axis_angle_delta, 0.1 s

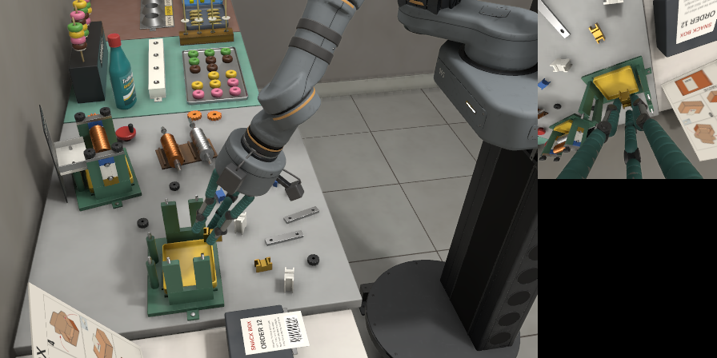R 647 180 145, 46 -5 -88, -34 91 -23, 22. Base. Camera 648 866 821, -12 -76 -64, -99 16 0

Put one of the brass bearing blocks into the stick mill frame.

position: 2.9 2.5 2.2; rotation: 0.01 0.00 1.00 4.2; gripper: 2.1
